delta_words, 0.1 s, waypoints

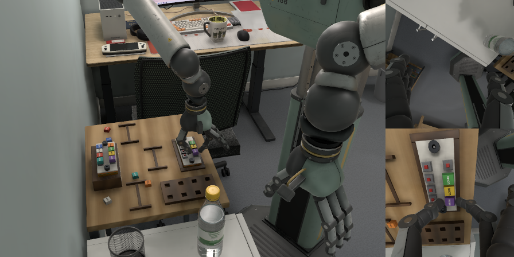R 13 764 910, 0 100 0, 97 0 23, 19, tips 0 -19 145, 23 96 134, 0 17 147, -23 95 135. L 200 535 458, 0 100 0, -65 0 76, 126, tips 0 76 145, 23 -74 147, 0 -74 147, -23 -74 147. Camera 1629, 0 60 80, 100 -1 0

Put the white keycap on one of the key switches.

R up 1 tipaway 0 open 1t500501500i500506495m500500500r500507495 L right 0 tipaway 0
